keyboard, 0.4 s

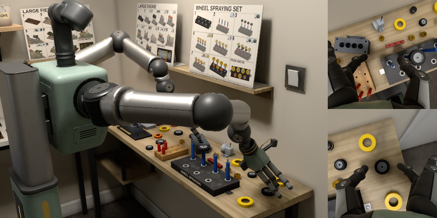R 334 665 1190, 47 87 14, 33 -2 -94, 69, tips 0 -44 145, 23 102 130, 0 43 147, -23 101 131. L 103 582 1486, 50 86 7, 12 1 -99, 71, tips 0 45 145, 23 -103 129, 0 -43 147, -23 -103 129. Base. Camera 718, -2 31 95, 100 5 0

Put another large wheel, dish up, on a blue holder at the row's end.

R> f5 s1 z3 L> a20 f4 w90 q16
